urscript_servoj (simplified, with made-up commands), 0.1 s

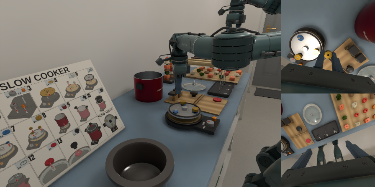R joints 111 27 -87 99 -69 99 -106, 415 -73 286, 0 0 -100, 0 -100 0, 110. L joints 83 59 -86 96 86 -89 77, 478 320 105, -1 0 -100, 64 -77 -1, 23. Torso joints 414. Base. Camera 73 949 399, 66 -64 -38, -71 -70 -4
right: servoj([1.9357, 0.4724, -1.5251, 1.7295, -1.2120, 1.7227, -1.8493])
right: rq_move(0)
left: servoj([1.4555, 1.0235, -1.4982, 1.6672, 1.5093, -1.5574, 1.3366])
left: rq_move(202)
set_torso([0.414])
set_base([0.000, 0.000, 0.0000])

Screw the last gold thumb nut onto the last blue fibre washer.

right: servoj([1.9366, 0.4720, -1.5248, 1.7288, -1.2117, 1.7239, -1.8495])
left: servoj([1.4729, 1.1960, -1.5316, 1.7170, 1.5282, -1.5315, 1.2943])
left: rq_move(255)
